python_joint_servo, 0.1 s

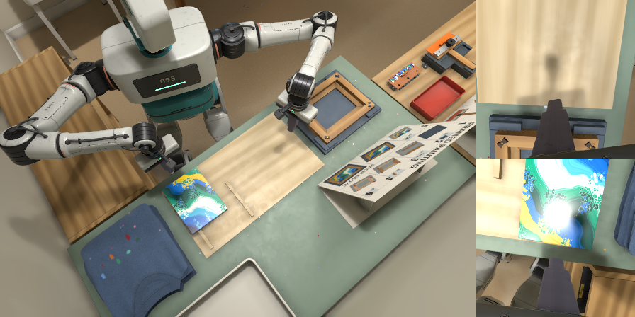R joints 114 31 -102 119 109 -82 63, 354 -94 97, 0 -1 -100, 35 -94 1, 0. L joints 83 84 -70 125 -83 102 -17, 334 371 89, -1 1 -100, -85 -53 0, 0. Torso joints 262. Base. Camera 764 84 1027, -37 6 -93, 29 95 -5
right.servo_j([1.989, 0.543, -1.780, 2.069, 1.894, -1.430, 1.106])
right.gripper.move(0.000)
left.servo_j([1.449, 1.468, -1.222, 2.178, -1.452, 1.776, -0.292])
left.gripper.move(0.000)
torso.move(0.262)
base.move(0.000, 0.000, 0.000)

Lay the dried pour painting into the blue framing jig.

right.servo_j([1.964, 0.541, -1.793, 2.077, 1.858, -1.403, 1.112])
left.servo_j([1.449, 1.248, -1.219, 2.119, -1.479, 1.794, 0.061])
